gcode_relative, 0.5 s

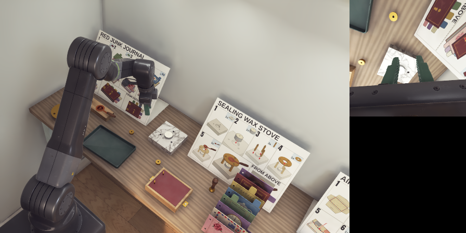R 638 105 143, 7 -10 -99, 83 56 0, 32. Base. Camera -161 -518 1218, 58 35 -73, 62 -77 12

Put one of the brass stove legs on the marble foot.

G91 G1 X-30.1 Y118.5 Z1.3 A2.5 B1.8 C3.8 S31.6
